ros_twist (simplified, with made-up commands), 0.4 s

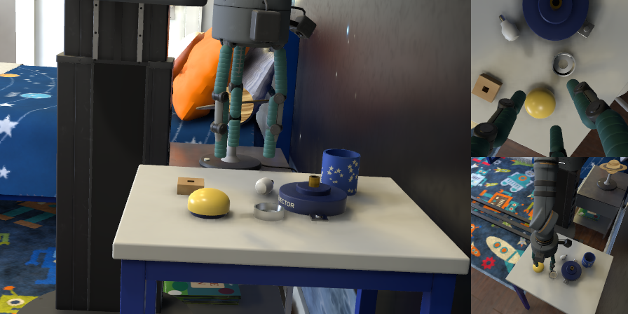R 612 252 101, -1 -1 -100, 29 96 -1, 62. Camera 1524 187 308, -97 6 -24, 5 100 7

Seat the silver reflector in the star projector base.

twist: {linear: {x: 0.010, y: 0.099, z: -0.116}, angular: {x: 0.01, y: 0.00, z: -0.18}}
gripper: {position: 0.062}
